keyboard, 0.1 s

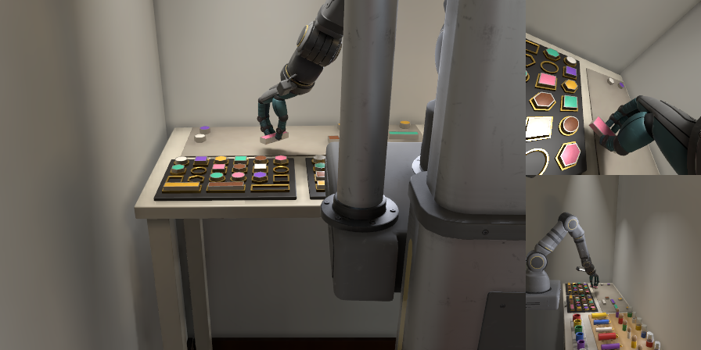R 13 376 1015, 0 100 0, -67 0 74, 13, tips 13 26 104, 18 52 105, 4 52 105. Base. Camera 430, -1 42 91, 100 2 0

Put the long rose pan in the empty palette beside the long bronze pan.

> a1 s14 e4 x13
